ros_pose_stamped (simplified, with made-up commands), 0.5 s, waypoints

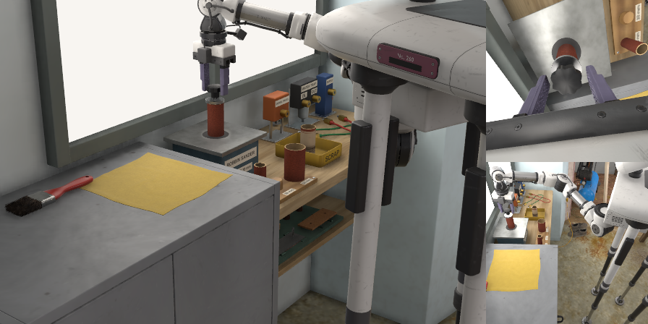R 811 71 254, -1 -1 -100, -97 -26 1, 56. Base. Camera -844 1050 815, 78 -50 -37, -54 -84 0
pose: {position: {x: 0.8112, y: 0.0705, z: 0.2538}, orientation: {x: 0.794, y: -0.608, z: 0.001, w: 0.006}}
gripper: {position: 0.0565}
base: {forward: 0.0000, left: 0.0000, turn_left: 0.000}

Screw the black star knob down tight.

pose: {position: {x: 0.8112, y: 0.0705, z: 0.2539}, orientation: {x: 0.783, y: -0.622, z: 0.001, w: 0.007}}
gripper: {position: 0.0004}
base: {forward: -0.0001, left: 0.0000, turn_left: 0.000}
